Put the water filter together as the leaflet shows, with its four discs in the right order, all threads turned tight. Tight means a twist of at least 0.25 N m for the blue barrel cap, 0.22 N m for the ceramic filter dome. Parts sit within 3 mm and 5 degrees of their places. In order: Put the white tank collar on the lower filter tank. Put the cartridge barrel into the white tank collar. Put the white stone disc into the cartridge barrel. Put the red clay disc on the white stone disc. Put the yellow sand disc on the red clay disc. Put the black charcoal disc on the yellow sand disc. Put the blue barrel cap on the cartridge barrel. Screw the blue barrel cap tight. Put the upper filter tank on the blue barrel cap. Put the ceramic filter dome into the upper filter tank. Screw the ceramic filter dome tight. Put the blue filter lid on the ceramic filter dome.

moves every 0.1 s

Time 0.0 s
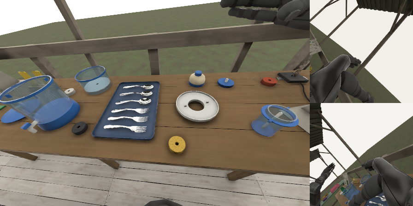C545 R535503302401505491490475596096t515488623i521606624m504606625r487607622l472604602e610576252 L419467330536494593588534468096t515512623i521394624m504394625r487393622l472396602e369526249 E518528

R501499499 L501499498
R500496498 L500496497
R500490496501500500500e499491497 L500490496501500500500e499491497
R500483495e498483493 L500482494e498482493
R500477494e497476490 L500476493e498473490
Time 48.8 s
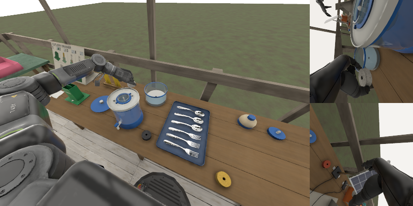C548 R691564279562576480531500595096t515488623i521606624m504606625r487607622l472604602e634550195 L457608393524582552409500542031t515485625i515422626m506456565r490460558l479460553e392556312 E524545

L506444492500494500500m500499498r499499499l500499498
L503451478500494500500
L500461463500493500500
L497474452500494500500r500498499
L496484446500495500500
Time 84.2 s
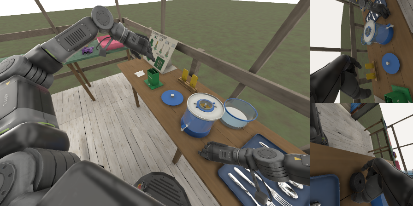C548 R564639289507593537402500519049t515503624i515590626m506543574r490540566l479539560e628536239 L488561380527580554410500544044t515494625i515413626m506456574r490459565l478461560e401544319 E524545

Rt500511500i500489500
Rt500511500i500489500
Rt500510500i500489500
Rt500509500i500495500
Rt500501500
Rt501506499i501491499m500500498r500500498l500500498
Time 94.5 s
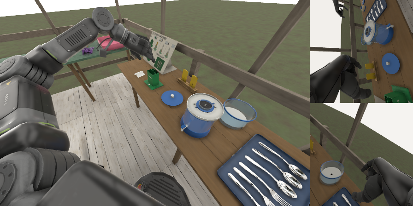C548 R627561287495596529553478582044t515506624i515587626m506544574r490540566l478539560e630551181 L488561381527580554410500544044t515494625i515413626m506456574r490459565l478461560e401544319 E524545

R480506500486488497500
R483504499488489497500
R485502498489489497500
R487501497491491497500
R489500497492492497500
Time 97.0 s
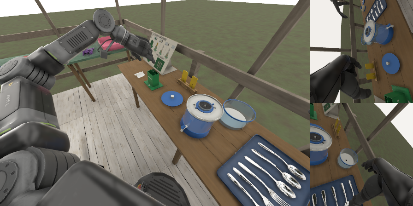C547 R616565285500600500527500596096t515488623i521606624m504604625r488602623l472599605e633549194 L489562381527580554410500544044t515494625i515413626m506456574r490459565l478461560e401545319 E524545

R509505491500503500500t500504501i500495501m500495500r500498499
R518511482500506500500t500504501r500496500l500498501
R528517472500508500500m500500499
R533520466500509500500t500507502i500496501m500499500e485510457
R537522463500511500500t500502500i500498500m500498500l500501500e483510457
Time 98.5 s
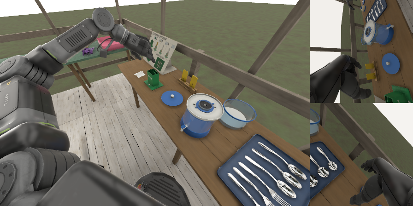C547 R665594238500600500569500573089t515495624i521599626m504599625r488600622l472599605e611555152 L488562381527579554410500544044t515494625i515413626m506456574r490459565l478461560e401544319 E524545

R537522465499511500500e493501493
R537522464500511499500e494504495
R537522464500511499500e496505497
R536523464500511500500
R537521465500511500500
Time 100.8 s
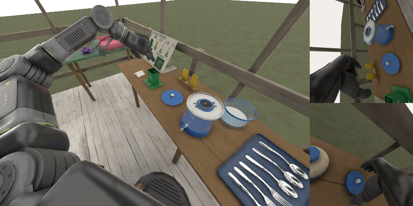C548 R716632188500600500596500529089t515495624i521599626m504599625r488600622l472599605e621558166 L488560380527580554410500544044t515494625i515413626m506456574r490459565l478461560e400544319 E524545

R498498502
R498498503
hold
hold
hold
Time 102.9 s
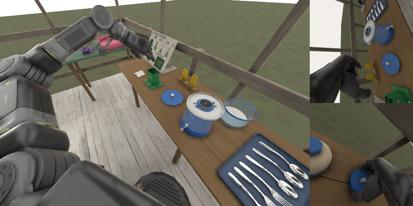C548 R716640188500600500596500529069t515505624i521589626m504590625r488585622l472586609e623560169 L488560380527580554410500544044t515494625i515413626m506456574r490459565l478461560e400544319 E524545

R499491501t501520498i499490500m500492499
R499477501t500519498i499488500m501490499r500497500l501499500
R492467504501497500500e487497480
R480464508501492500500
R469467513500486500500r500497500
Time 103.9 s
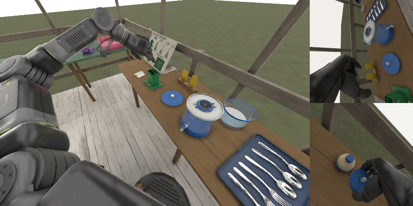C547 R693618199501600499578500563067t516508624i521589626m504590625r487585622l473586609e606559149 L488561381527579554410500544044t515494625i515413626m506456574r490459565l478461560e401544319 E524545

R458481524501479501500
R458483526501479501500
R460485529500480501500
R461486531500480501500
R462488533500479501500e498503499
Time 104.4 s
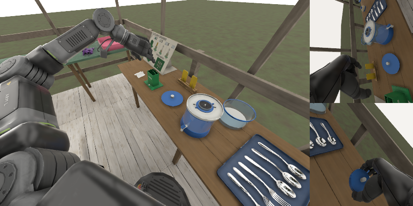C547 R673610212501600500551500586067t516508624i521589626m504590625r487585622l473586609e601559144 L489562381527579554410500544044t515494625i515413626m506456574r490459565l478461560e401544320 E524545

R463489533501479501500e503505503
R464489536501479501500e506504505
R465490538500480501500
R465492539500480501500
R466491538500480501500
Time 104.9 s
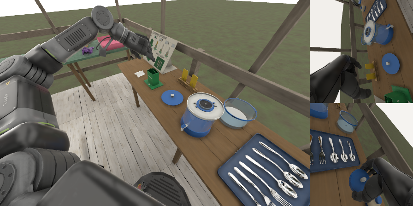C548 R655604229500600500518500598067t516508624i521589626m504590625r487585622l473586609e603558146 L488561380527580554410500544044t515494625i515413626m506456574r490459565l478461560e401544319 E524545

R466491538500480501500
R466491538500480501500
R466491539500479500500
R466491539500479500500e523500522
R466491538500480500500
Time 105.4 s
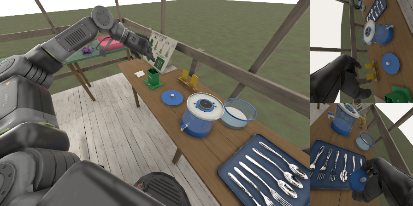C548 R639600246500600499485501599067t516508624i521589626m504590625r487585622l473586609e613557155 L488561380527579554410500544044t515494625i515413626m506456574r490459565l478461560e401544319 E524545

R466491538501480500500
R466492537500480501500t499520498r501497499
R466491538500480501500
R467491538500480500500
R466492538501480500500
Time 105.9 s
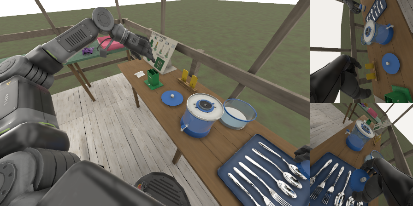C548 R620596267500600499449501586067t515508624i521589626m504590625r488584621l473586609e626554172 L488561381527580554410500544044t515494625i515413626m506456574r490459565l478461560e401544319 E524545

R466491537501480500500
R466491537500480501500
R467491537500480500500
R466491538500480500500e513489555
R466491538501480500500e508488556
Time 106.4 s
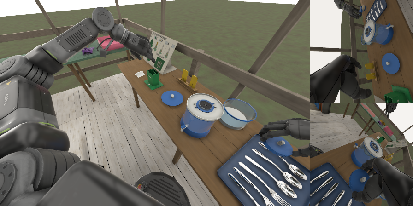C548 R603592286500600500422500563067t515508624i521589626m504590625r488584621l473586609e634550197 L488561381527580554410500544044t515494625i515413626m506456574r490459565l478461560e401544319 E524545

R466491537500480500500
R466491536500481500500
R466491537500480500500
R467491536501480500500e491493558
R466491537501480501500e486492559
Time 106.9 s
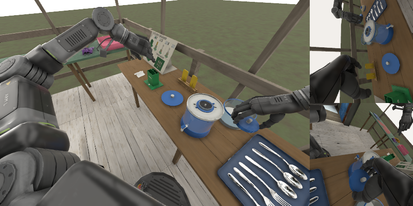C548 R588589303500600499406501535067t515508624i521589626m504590625r488584621l473586609e633545227 L488561381527580554410500544044t515494625i515413626m506456574r490459565l478461560e401544319 E524545

R466491536501481500500e481494559
R466490536501480500500e476495559
R466491535500480500500e471497558
R466491537500480500500e465496557
R469493534501481500500e463498552
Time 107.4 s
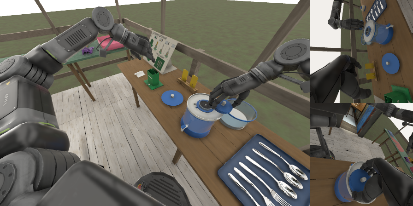C548 R571584321500600499400500500067t515508624i521589626m504590625r488584621l473586609e620543256 L488561380527580554410500544044t515494625i515413626m506456574r490459565l478461560e401544318 E524545

R473497529501483500500e464500544
R481506520501487500500e472502531
R489515511
R497517503500497500500
R500510500500495500500
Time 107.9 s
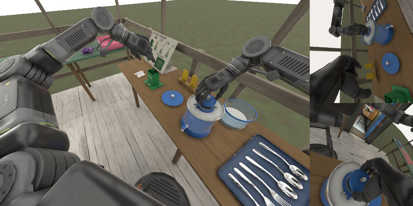C548 R560587333500600500402500478067t515508624i521589626m504590625r488584621l473586609e609545270 L488561380527580554410500544044t515494625i515413626m506456574r490459565l478461560e401544318 E524545

R501501499501492500500
R500499499501491500500
R500499499500493500500
hold
hold
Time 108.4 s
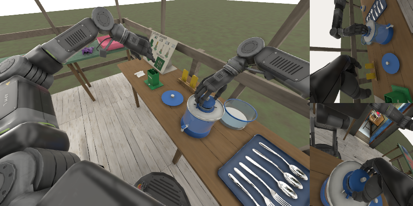C548 R560589333500600500406500467067t515508624i521589626m504590625r488584621l473586609e606546272 L488561380527580554410500544044t515494625i515413626m506456574r490459565l478461560e401544318 E524545

hold
hold
R501499498
R502499497
R502499497
R501499497500499500500
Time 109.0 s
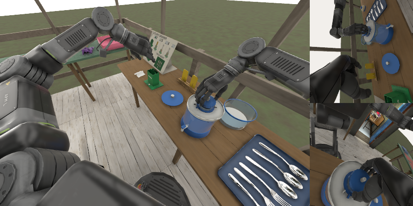C548 R561589333500600500406500467067t515508624i521589626m504590625r488584621l473586609e606546272 L488561380527580554410500544044t515494625i515413626m506456574r490459565l478461560e401544318 E524545

hold
hold
Rt501520499r500497500
R501500499
R502505498499500500500
R503510498
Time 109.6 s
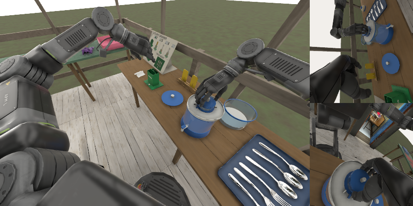C548 R561590332500600499406499466067t515507625i521589626m504590625r488584621l473586609e606546272 L488561380527580554410500544044t515494625i515413626m506456574r490459565l478461560e401544318 E524545

R502512498499500499500
R501509498500503499500
R500505498500511500500
R500502498500521500500e516498485
R499502498500530500500
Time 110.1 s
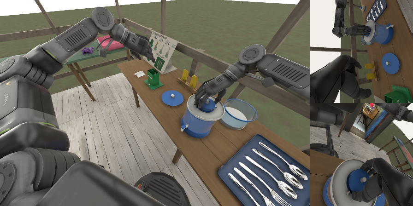C548 R561593332501600499401500485067t515507625i521588626m504590625r488584621l473586609e610547269 L488561380527580554410500544044t515494625i515413626m506456574r490459565l478461560e401544318 E524545

R499502498500536500500
R499502498500539501500e524493471
R499502498500540501500
R498502498500540501500
R498502498500539500500e512480478
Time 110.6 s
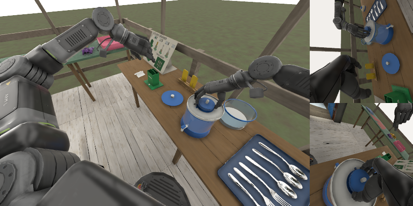C548 R560593332499600499413500550067t515507625i521588626m504589625r488584621l473586609e620543257 L488562381527580554410500544044t515494625i515413626m506456574r490459565l478461560e401544319 E524545

R498502498500539500500
R498502498500539501500
R498502498500539501500e495465492
R498502498500538501500
R498502499500538500500e491482504
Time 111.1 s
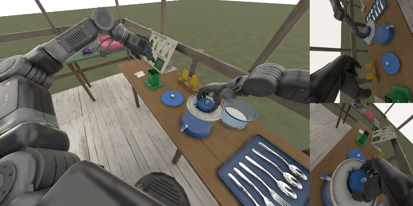C548 R559594333498600500463500593067t514507625i521588626m504590625r488584621l473586609e619527252 L488562381527580554410500544044t515494625i515413626m506456574r490459565l478461560e401544319 E524545

R498502499500539500500
R499502500500540500500
R499502500500539500500
R500502500500539500500
R500502501500540500500t503521498i499491500m500492500e474491525
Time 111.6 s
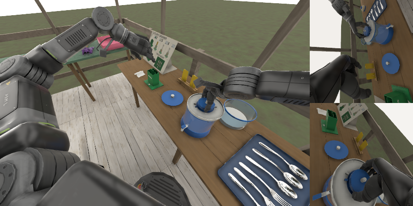C548 R559593333498600501522500597067t514507625i521588626m504590625r488584621l473586609e612523259 L488561381527580554410500544044t515494625i515413626m506456574r490459565l478461560e401544319 E524545

R500502501500540500500
R500502501500540499500
R501502500500540499500e468497526
R501502500500539500500
R501502500500539500500
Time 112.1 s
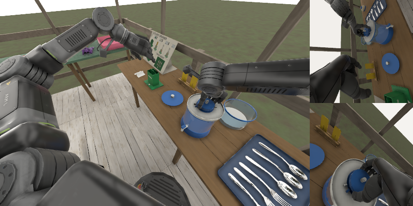C548 R559594334499600502583500556067t515507624i521588626m504590625r487584621l473586609e598520271 L489562381527580554410500544044t515494625i515413626m506456574r490459565l478461560e401544319 E524545

R501502500499538500500e471504521
R501502500499533500500
R501502500500525500500
R501502499500514500500
R501502499500506500500
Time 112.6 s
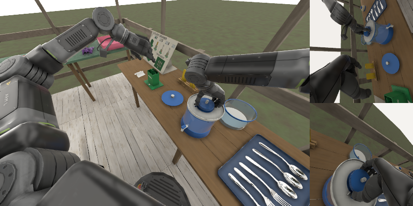C548 R560594335500600501599500516067t515507624i521588626m504590625r487584621l473586609e589522277 L489562380527580554410500544044t515494625i515413626m506456574r490459565l478461560e401544319 E524545

hold
hold
Rt501520498r500498500
R501500499499500500500t501510500i499496500m500496500r500499500
R501498498t500499500i500501500m500500501r501500500
R501497498499500500500m500501500r500501500l500501500
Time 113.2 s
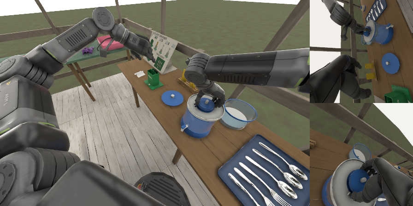C548 R560593335500600500599500516070t515505624i521590626m503590626r488584621l473586609e588522278 L489562380527580554410500544044t515494625i515413626m506456574r490459565l478461560e401544318 E524545

R501496498499498500500t500499500i500502500m500502500r500502500l500502500
R501496498500488500500t500499500i500502500m500502499r500503500l501501500
R500497498500476501500t500497500i500503500m500504500r500504500l500502500
R500498497500463501500t500491500i500507500m500507500r500511500l500510497e524493482
R500499497500454500500i500505500m500504500l499510497
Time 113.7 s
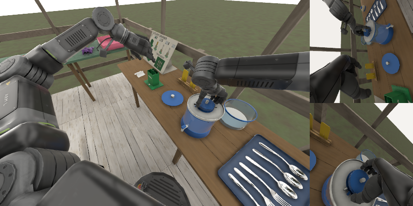C548 R560593334500600499586501552083t515498624i521596626m503597625r487593622l473594607e594521273 L489561380527580554410500544044t515494625i515413626m506456574r490459565l478461560e401544318 E524545

R500499497501449500500t500496500
R499499497501448501500m501500500e538504470
R500499497500448501500
R500499496500449500500
R500499496500452500500e528513474
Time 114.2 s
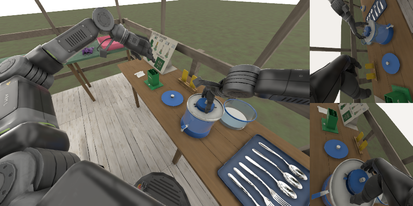C548 R559593333501600499513501599086t515496624i521597626m504597625r487597621l472598606e612523259 L489562381527580554410500544044t515494625i515413626m506456574r490459565l478461560e401544319 E524545

R501499497501454501500e520508478
R502498499501457501500
R502498499501459501500
R502499499500461501500e513529496
R502499499500460501500e511548504
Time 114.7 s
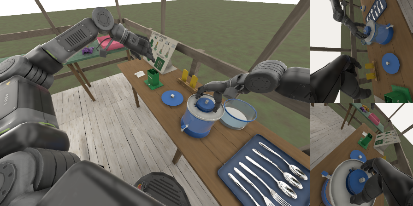C548 R559592333501600499443501582086t515496624i521597626m504597625r487597621l472598606e620531252 L488561380527580554410500544044t515494625i515413626m506456574r490459565l478461560e401544319 E524545

R502499498500458500500e507558509
R503500498500455500500
R503500498500451500500
R501499499500449500500
R501499499501448500500
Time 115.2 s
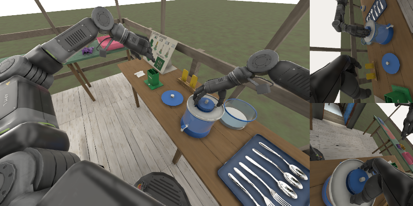C548 R560592333500600499401500514086t515496624i521597626m504597625r487597621l472598606e617550261 L488561380527580554410500544044t515494625i515413626m506456574r490459565l478461560e401544318 E524545

R501499499501453500500
R501500499500461500500e471499529
R501499499500474500500
R502499499500488499500
hold
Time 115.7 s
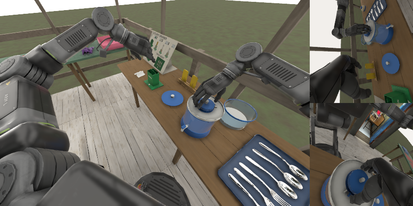C548 R561593332500600500406500466086t515496624i521597626m504597625r487597621l472598606e607552272 L488562380527580554410500544044t515494625i515413626m506456574r490459565l478461560e401544318 E524545

R501500499
hold
Rt500504500i500498500m500497500r500496500l500497501
Rt500509500i500492500m500491500r500491500l500493503
Rt500512500i500489500m500488500r500488500l500492503
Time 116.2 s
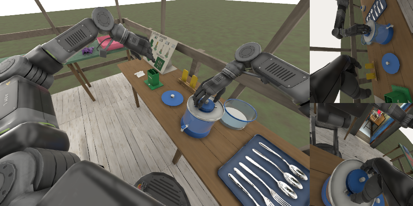C548 R561593333500600500406500466074t515503624i521591626m504591625r488590621l472593608e606552273 L488562380527580554410500544044t515494625i515413626m506456574r490459565l478461560e401544318 E524545

Rt500512500i500489500m500488500r500488500l500490502
Rt499500500i500501500m500501500r500497500l500496501
Rt500509500i500499500m500500499
Rt500517499i500495500m500498499
Rt501521499i499491500m500494500
Ri499490500
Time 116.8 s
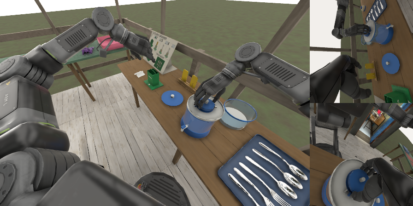C548 R561593333500600500406500467068t515507624i521589625m504590625r487585621l472588609e606552273 L488562380527580554410500544044t515494625i515413626m506456574r490459565l478461560e401544318 E524545

R500500498t501520499i499487500m500490500r500498500l500497500
R500501498500502500500m500490499
R500502498500513500500t501520498e510499491
R500502498500526500500t501521498
R500501498500539500500
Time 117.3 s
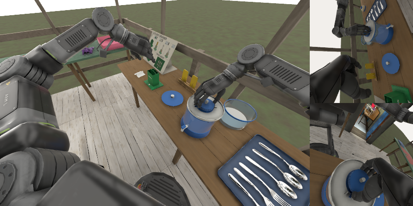C548 R560593333501600500402500483067t515507624i521588626m504589625r487584621l472585609e610551269 L488562380527580554410500544044t515494625i515413626m506456574r490459565l478461560e401544318 E524545

R500501498500548500500r500497500e530495467
R500501499501552500500
R500501499501551500500
R499501499501547501500e514474476
R499501499500544501500
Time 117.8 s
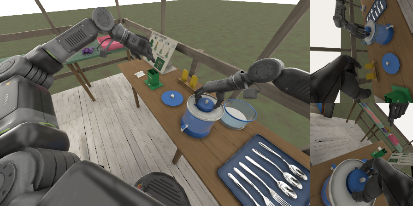C548 R560593333501600500421501561067t515507624i521588626m504589625r487583622l472585609e622545255 L488562381527580554410500544044t515494625i515413626m506456574r490459565l478461560e401544319 E524545

R499501499500543500500
R499501499500542500500e494472499
R499501499500542500500e490472504
R500501499500543500500
R500501500500545500500e482482517
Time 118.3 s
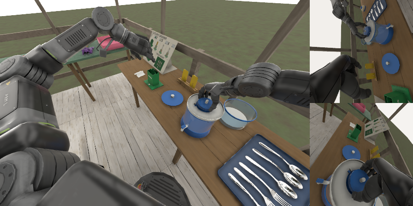C548 R559593333500600499483501598067t515507624i521588626m504589625r487583622l472585609e619531254 L488561380527580554410500544044t515494625i515413626m506456574r490459565l478461560e401544319 E524545

R500502500500548500500
R501502500500550500500e470486529
R501501501500552499500
R501501501500553499500
R501502501500553499500e461498533
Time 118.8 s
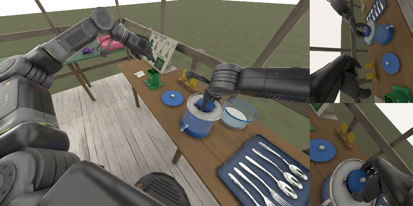C548 R559593334499600500564500577067t515507624i521588626m504589625r487583622l472585609e605525268 L488561381527580554410500544044t515494625i515413626m506456574r490459565l478461560e401544319 E524545

R502501500500552500500
R502501499499546500500
R502501499499538500500e475506518
R501501499499523500500
R501501498500510499500
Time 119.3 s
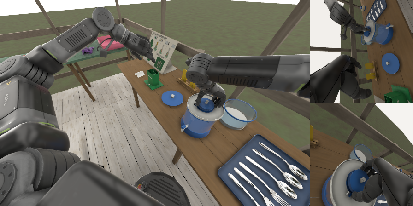C548 R560593335499600500598501518067t515507624i521588626m504589625r487583622l472585609e591526278 L489562380527580554410500544044t515494625i515413626m506456574r490459565l478461560e401544318 E524545

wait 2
R501500499t502519499i499491500m501493500
R501499499t501508500i500496500m500497500r500499500
Rt500499500i500501500m500501500r500501500
R501498499500498500500i500501500l500501500
R500498498500488501500t500499500i500502500m500502500r500502500l500502500
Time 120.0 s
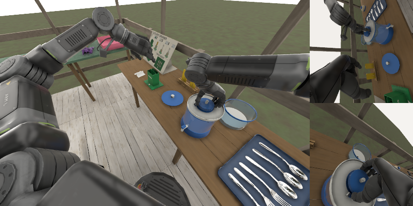C548 R560593335500600500599500517070t515504624i521589626m504590625r487583622l472585609e591526278 L489562380527580554410500544044t515494625i515413626m506456574r490459565l478461560e401544318 E524545

R500498498500476501500t500498500i500502500m500502500r500503500l500503500
R500499497500463500500t500495500i500504500m500504500r500506500l501502500e523494483
R500499497500454500500t500492500i500507500m500506500r500513500l501507498
R499498497501449500500t500494500i500505500l501507498
R499499497501448501500m500502500l500507497e537504469
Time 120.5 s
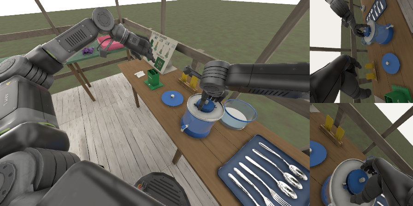C548 R560593334500600499575501566083t515498624i521596626m504596625r487594622l473592608e604525269 L489562380527580554410500544044t515494625i515413626m506456574r490459565l478461560e401544318 E524545

R500499497500449500500l499505498
R501499497500449500500
R500498497500450501500e528512472
R501499497501452501500
R502498498501455501500
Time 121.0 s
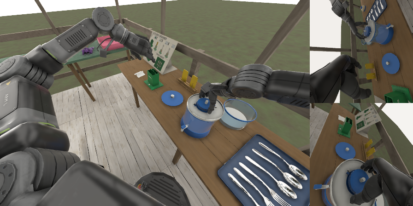C548 R559593333501600499487501599086t515496624i521597626m504597625r487598622l472598606e618530255 L488562381527579554410500544044t515494625i515413626m506456574r490459565l478461560e401544319 E524545

R502500498500459501500
R502498499500460501500
R501499499500459501500e506540504
R502499499501457501500e502553510
R503501498500454500500
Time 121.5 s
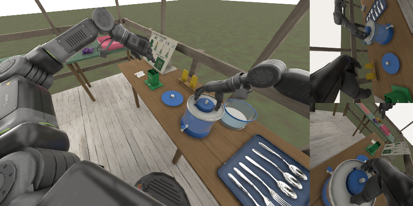C548 R559593333500600499430501571086t515496624i521597626m504597625r487598622l472598606e622546254 L488562381527580554410500544044t515494625i515413626m506456574r490459565l478461560e401544319 E524545

R503500498500451500500
R502498499500448500500
R501499499500448500500
R501499499500454500500
R501500499500463500500e473495526
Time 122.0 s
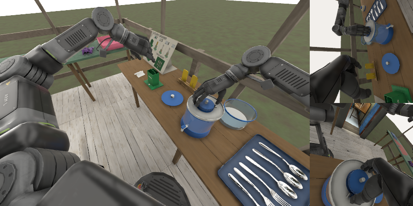C548 R560593333500600500400500493086t515496624i521597626m504597625r487598622l472598606e610554269 L488562380527580554410500544044t515494625i515413626m506456574r490459565l478461560e401544318 E524545

R501499499501477499500
hold
R502499498500498499500
hold
R500499499
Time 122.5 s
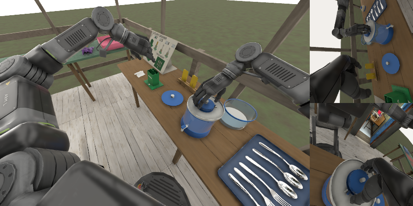C548 R561593332500600500406500466086t515496624i521597626m504597625r487598622l472598606e606552272 L488561380527580554410500544044t515494625i515413626m506456574r490459565l478461560e401544318 E524545

Rt500505500i500496500m500496500r501495500l501496502
R500499499t500510500i500491500m500490500r501490500l501492503
Rt500512500i500489500m500488500r500488500l501490503
Rt500511500i500489500m500488500r500488500l500490502
Rt500502500i500501500m501500500r500497500l500497501
